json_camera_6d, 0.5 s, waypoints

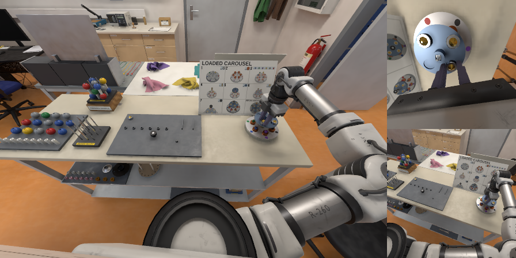R 343 -41 630, 0 66 75, 23 73 -64, 25. Base. Camera 544, 0 -66 -75
{"arm": {"position": [0.343, -0.041, 0.630], "rotation": [0.973, -0.176, 0.148, 0.230, 0.734, -0.639], "gripper": 0.025}, "base": [0.000, 0.000, 0.000]}

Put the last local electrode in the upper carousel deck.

{"arm": {"position": [0.343, -0.047, 0.623], "rotation": [0.973, -0.176, 0.148, 0.230, 0.734, -0.639], "gripper": 0.038}, "base": [0.000, 0.000, 0.000]}
